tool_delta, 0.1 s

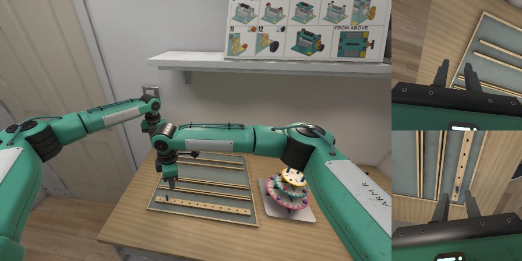R -91 477 366, 0 100 0, 23 0 -97, 30. L -193 467 597, 0 100 0, 100 0 3, 30. Base. Camera 614, 0 55 83, 100 0 0

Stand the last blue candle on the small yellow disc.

R472495539500499500500 L500500500 B500500500
